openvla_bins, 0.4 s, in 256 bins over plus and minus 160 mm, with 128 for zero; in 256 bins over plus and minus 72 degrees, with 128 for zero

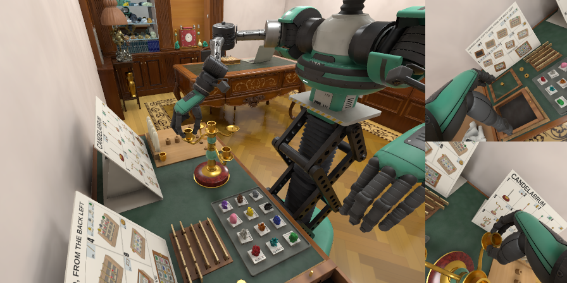R -80 -32 717, 1 84 54, -92 23 -33, 25, tips 18 28 124, 24 68 125, 6 68 125, -10 43 55, -22 42 51. L 263 94 347, 0 85 53, 91 -22 34, 96, tips 15 12 123, 21 -106 124, 4 -106 125, -13 -107 122, -28 -104 102. Base. Camera 579, 0 -85 -53

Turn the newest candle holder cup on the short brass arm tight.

130 130 130 128 70 91 62 128 128 128 128 128 128 128 128 128 128 128 128 128 128 128 128 128 128 128 128 128 255 128 128 128 128 128 128 128 128 128 128 128 128 128 128 128 128 128 128
